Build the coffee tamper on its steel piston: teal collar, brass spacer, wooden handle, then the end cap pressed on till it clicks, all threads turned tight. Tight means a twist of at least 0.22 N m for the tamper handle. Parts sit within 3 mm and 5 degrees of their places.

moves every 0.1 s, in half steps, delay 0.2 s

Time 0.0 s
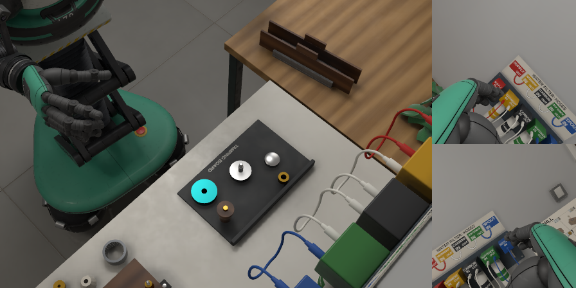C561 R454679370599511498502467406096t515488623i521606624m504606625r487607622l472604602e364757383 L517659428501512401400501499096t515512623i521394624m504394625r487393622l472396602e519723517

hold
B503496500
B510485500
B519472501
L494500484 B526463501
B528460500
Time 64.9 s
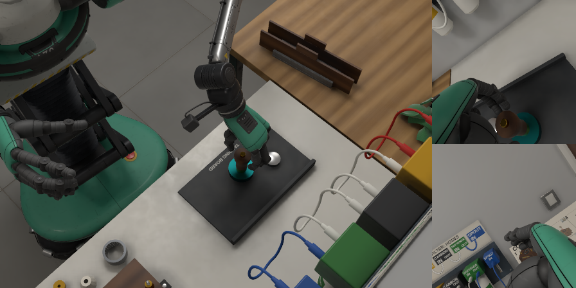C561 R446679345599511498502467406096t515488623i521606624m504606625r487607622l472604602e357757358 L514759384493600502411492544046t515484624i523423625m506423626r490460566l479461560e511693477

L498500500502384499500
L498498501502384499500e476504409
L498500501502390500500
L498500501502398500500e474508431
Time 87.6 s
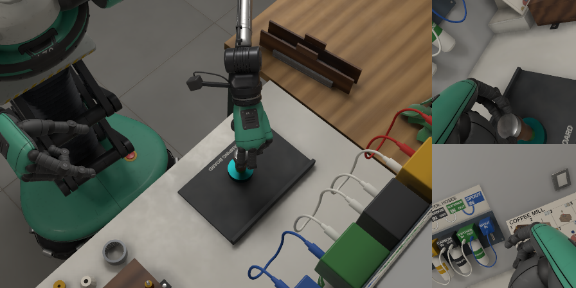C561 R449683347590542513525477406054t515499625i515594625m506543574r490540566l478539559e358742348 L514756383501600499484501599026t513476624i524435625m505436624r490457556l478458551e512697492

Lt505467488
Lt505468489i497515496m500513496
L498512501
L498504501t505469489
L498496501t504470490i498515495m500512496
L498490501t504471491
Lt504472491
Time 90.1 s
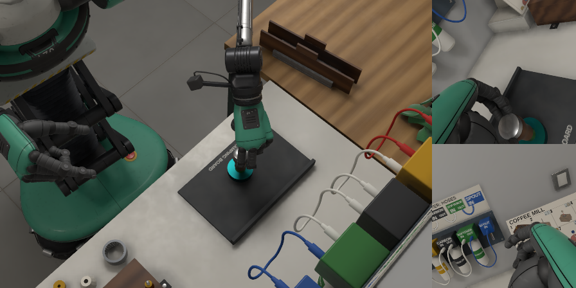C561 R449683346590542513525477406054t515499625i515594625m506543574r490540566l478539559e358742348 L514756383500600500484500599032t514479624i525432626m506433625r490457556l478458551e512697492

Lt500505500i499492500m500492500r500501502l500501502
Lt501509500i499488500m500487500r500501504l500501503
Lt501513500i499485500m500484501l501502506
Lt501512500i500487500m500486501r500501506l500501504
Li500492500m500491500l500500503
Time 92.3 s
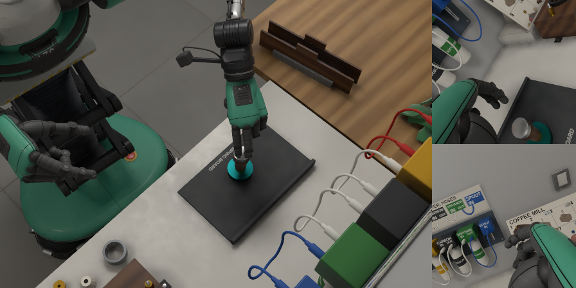C561 R449683346590542513525477406054t515499625i515594625m506543574r490540566l478539559e358742348 L510739390509599488485513598070t514496624i524411626m506410625r490460566l478461560e509698504

L477474527486502488500
L489488512495502495500
hold
hold
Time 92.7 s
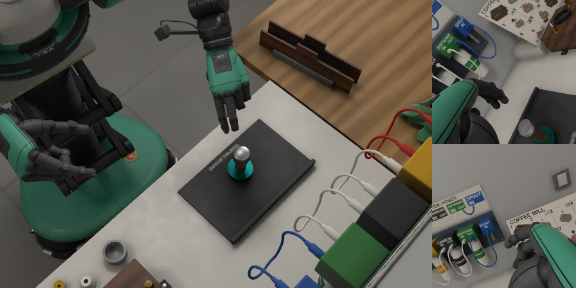C561 R449683347590542513525477406054t515499625i515594625m506543574r490540566l478539559e358742348 L505732396518595476487526596070t514496624i524411626m506410625r490460566l478461560e506702514

L500500500500500500500
hold
hold
hold
hold
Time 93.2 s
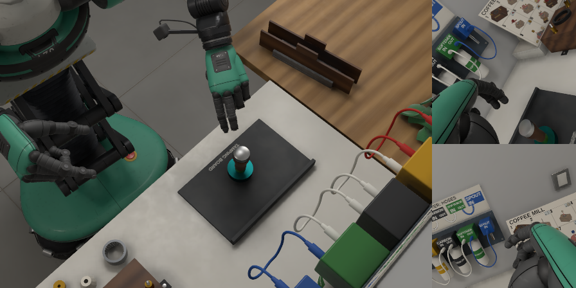C561 R449683346590542513525477406054t515499625i515594625m506543574r490540566l478539559e358742348 L505732396518595476487526596070t514496624i524411626m506410625r490460566l478461560e506702514

hold
hold
hold
hold
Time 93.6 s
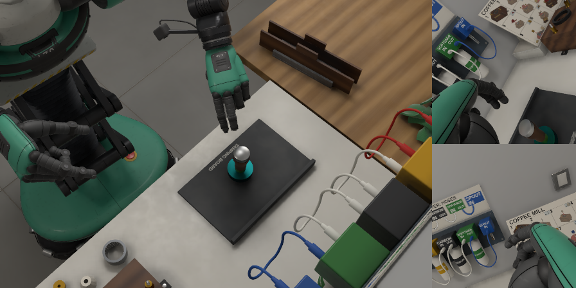C561 R449683346590542513525477406054t515499625i515594625m506543574r490540566l478539559e358742348 L505732396518596476487526596070t514496624i524411626m506410625r490460566l478461560e506702514

hold
hold
hold
hold
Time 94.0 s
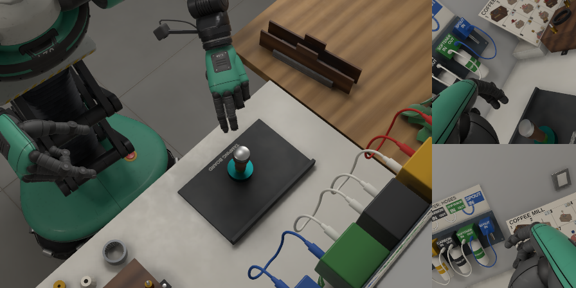C561 R449683346590542513525477406054t515499625i515594625m506543574r490540566l478539559e358742348 L505732396518596477487526596070t514496624i524411626m506410625r490460566l478461560e506702514

done
